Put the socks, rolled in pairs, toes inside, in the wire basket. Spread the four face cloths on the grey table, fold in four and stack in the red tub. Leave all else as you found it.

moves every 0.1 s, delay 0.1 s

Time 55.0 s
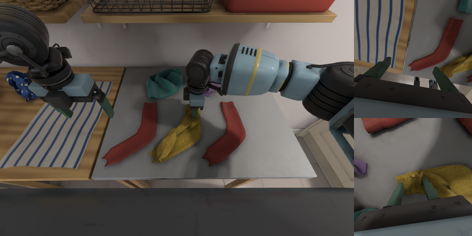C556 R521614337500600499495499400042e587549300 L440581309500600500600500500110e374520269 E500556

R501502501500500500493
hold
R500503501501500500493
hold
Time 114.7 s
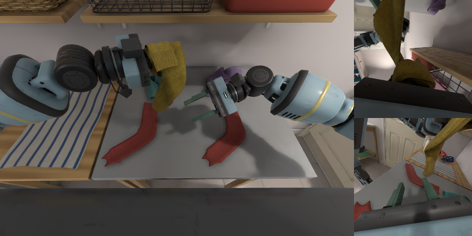C556 R512585316408531475463455581047e619564278 L504546330594507534469475592003e385562279 E500556

R494503505486506502500
R494503505487506502500
R494502505488505501500e495513499
R495502505488504501500e495513498
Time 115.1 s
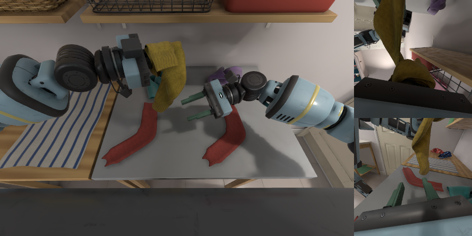C556 R509586318405523478471473592047e618567278 L504546329594507534469475592003e385562279 E500556

R495503504489504501500e495511498
R495502504490505501500e496509498
R496502504491504501500e497510497
R497501503492503501500e496509498
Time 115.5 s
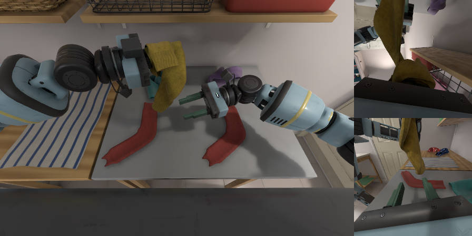C556 R507587320404518480478488597047e615572278 L504546329594507534469475592003e385562280 E500556

R497501503493503501503
R497502502494503501500
R498501502496502500500
R499500502497501500500
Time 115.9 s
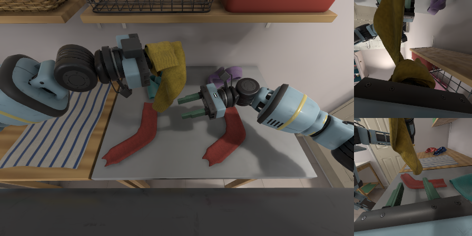C556 R506588322403515483482498598050e614575277 L504546329594507534469475592003e385562280 E500556

R499500501
hold
hold
R498499501500500500507
R495496503500500500514
